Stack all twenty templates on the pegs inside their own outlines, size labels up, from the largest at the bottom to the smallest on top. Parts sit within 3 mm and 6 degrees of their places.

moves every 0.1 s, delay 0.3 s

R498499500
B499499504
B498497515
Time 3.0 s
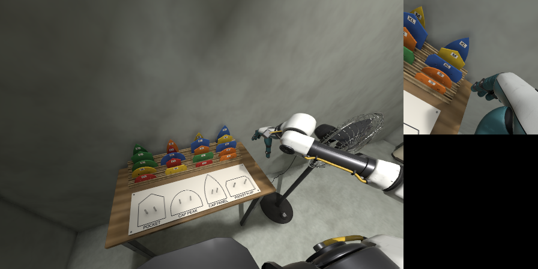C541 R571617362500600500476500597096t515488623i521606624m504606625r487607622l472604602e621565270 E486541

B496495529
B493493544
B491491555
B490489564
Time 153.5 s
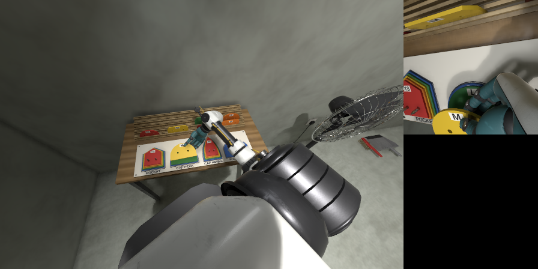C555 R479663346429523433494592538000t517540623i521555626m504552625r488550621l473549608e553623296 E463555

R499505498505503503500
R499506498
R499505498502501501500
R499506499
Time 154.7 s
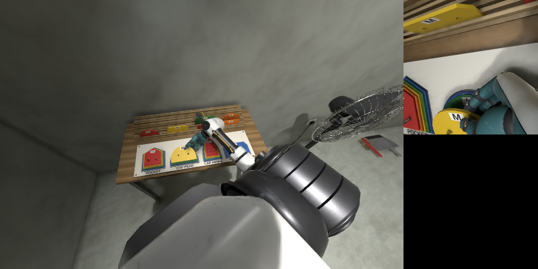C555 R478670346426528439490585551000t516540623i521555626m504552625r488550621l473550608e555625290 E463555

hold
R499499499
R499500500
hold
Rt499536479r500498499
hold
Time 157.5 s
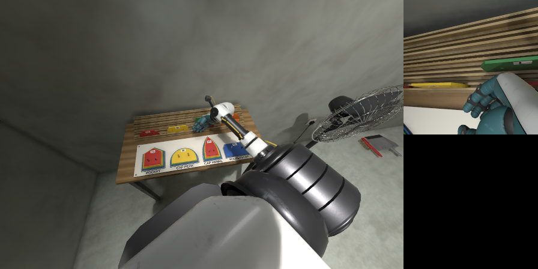C555 R492657375427552455492558581018t515530624i521563625m504563625r487564622l473566609e566615302 E463555

R516486525520500499500
R513492521519500499500
R510497517519499499500
R506503512519499500500
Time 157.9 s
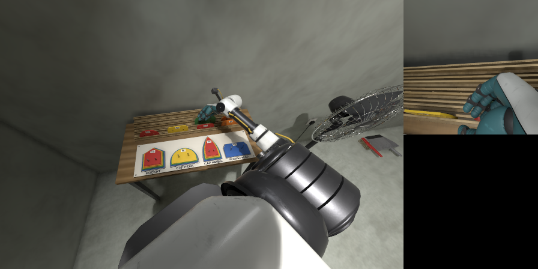C555 R500647388428564473492531595018t515530624i521563625m504563625r487564622l473566609e575608305 E463555

R503509508519499500500
R499517504516500500500
R495524501509500500500
R494527499504500500500
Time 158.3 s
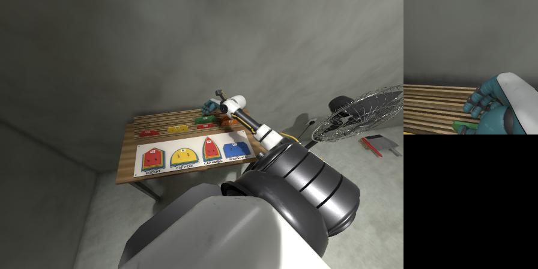C555 R504648396429569490490505599018t515530624i521563625m504563625r487564622l473566609e576609302 E463555

R494523499
R496519498
R497514498
R497509498
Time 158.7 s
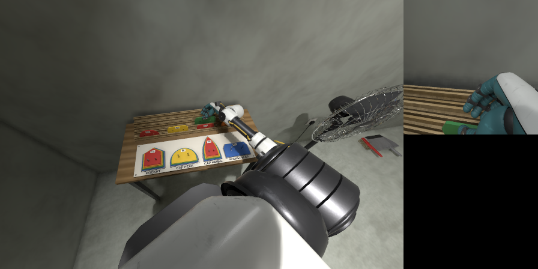C555 R503657397429570498490492599018t515530624i521563625m504563625r487564622l473566609e570614300 E463555

R498503499
hold
hold
hold
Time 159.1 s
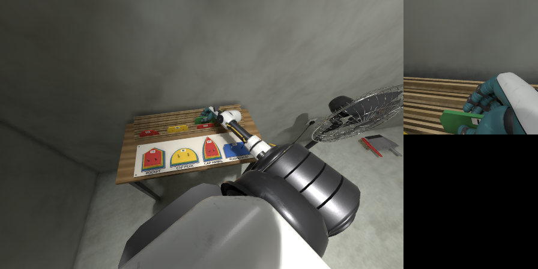C555 R502663397429570498490492599018t515530624i521563625m504563625r487564622l473566609e567616299 E463555

hold
R500498499
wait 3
R499498499t500504500i500496500m500495500r500494500l500495500
hold
Rt500504500i500496500m500495500r500494499l500495500
Rt500504500i500496500m500495500r500494499l500495500
Rt500504500i500496500m500495500r500494500l500495500
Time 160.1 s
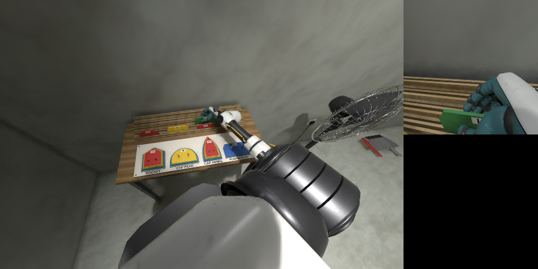C555 R502663397429570498490492599014t515532624i521562625m504561625r487561622l472563609e567616299 E463555

Rt500504500i500496500m500495500l500495500
Rt500504500i500495500m500495500r501500500l500495500
Rt500499500i500495500m500498500r500501499
R499493499503498500500i500495500m500500499l501500500
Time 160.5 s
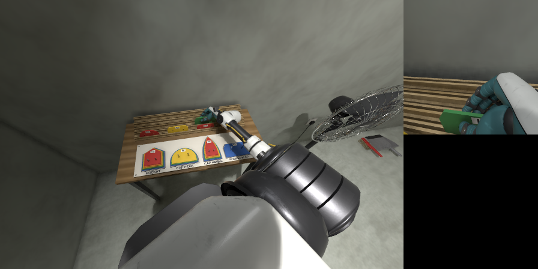C555 R502663397429570498490492599005t515536624i521557625m504555625r487555622l472557609e567616299 E463555

R499485499508492500500t502518494i499493497m500495497r500498499l501499500
R500475501507491499500t504535484i499487493m501491495r501497499l501498499
R502465504500494499500t506545474i498481489m501488494r501495498
R505464506491497498500t505541476i498478488
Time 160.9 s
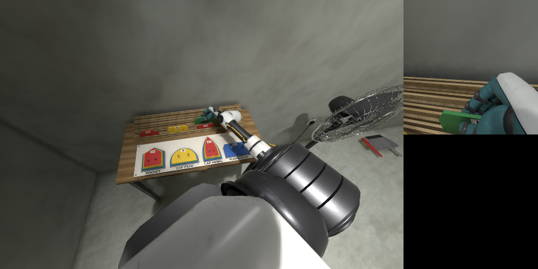C555 R502662397429570498488490599003t515535625i521552626m504553625r487555621l473554609e569615300 E463555

R508468506485498497500i497476487m500486493
R512474502482499497500t504538477
R517480496481499497500
R521486488481499496500
